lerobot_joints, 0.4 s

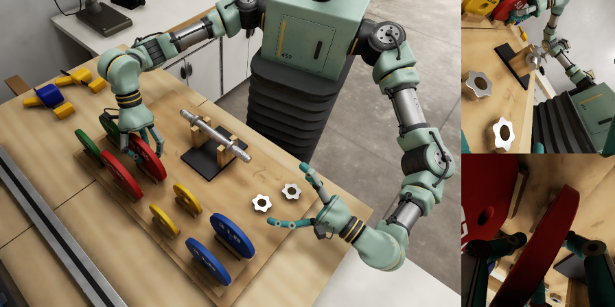R joints 70 41 -44 87 -144 117 14, 611 -251 102, 29 31 -91, -93 33 -18, 35, tips 0 -25 147, 22 13 147, -22 13 147. L joints 63 40 -63 62 -55 105 -126, 531 142 120, -25 -97 0, 0 0 100, 142, tips 0 100 135, 87 -50 135, -87 -50 135. Torso joints 477. Base. Camera 913 159 738, -53 -26 -81, -46 89 1
{"right_j1.pos": 69.7, "right_j2.pos": 41.0, "right_j3.pos": -43.9, "right_j4.pos": 87.4, "right_j5.pos": -143.7, "right_j6.pos": 117.5, "right_j7.pos": 14.1, "right_grip.pos": 25, "right_thumb_x.pos": 0.0, "right_thumb_y.pos": -25.4, "right_thumb_z.pos": 146.6, "right_index_x.pos": 22.0, "right_index_y.pos": 12.7, "right_index_z.pos": 147.0, "right_middle_x.pos": -22.0, "right_middle_y.pos": 12.7, "right_middle_z.pos": 147.0, "left_j1.pos": 63.3, "left_j2.pos": 39.7, "left_j3.pos": -63.3, "left_j4.pos": 62.0, "left_j5.pos": -55.0, "left_j6.pos": 105.0, "left_j7.pos": -125.6, "left_grip.pos": 100, "left_thumb_x.pos": 0.0, "left_thumb_y.pos": 99.8, "left_thumb_z.pos": 134.7, "left_index_x.pos": 86.5, "left_index_y.pos": -49.9, "left_index_z.pos": 134.8, "left_middle_x.pos": -86.5, "left_middle_y.pos": -49.9, "left_middle_z.pos": 134.9, "t1.pos": 476.5, "forward.pos": 0.0, "left.pos": 0.0, "turn_left.pos": 0.0}

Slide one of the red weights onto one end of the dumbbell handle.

{"right_j1.pos": 69.5, "right_j2.pos": 41.0, "right_j3.pos": -43.8, "right_j4.pos": 87.5, "right_j5.pos": -143.7, "right_j6.pos": 117.2, "right_j7.pos": 14.3, "right_grip.pos": 13, "right_thumb_x.pos": 0.0, "right_thumb_y.pos": -17.1, "right_thumb_z.pos": 146.6, "right_index_x.pos": 14.0, "right_index_y.pos": 8.0, "right_index_z.pos": 147.0, "right_middle_x.pos": -14.0, "right_middle_y.pos": 8.0, "right_middle_z.pos": 147.0, "left_j1.pos": 63.3, "left_j2.pos": 39.7, "left_j3.pos": -63.4, "left_j4.pos": 62.0, "left_j5.pos": -55.0, "left_j6.pos": 105.0, "left_j7.pos": -125.6, "left_grip.pos": 100, "left_thumb_x.pos": 0.0, "left_thumb_y.pos": 99.9, "left_thumb_z.pos": 135.0, "left_index_x.pos": 86.5, "left_index_y.pos": -50.0, "left_index_z.pos": 134.7, "left_middle_x.pos": -86.5, "left_middle_y.pos": -50.0, "left_middle_z.pos": 134.8, "t1.pos": 476.6, "forward.pos": 0.1, "left.pos": 0.0, "turn_left.pos": 0.0}
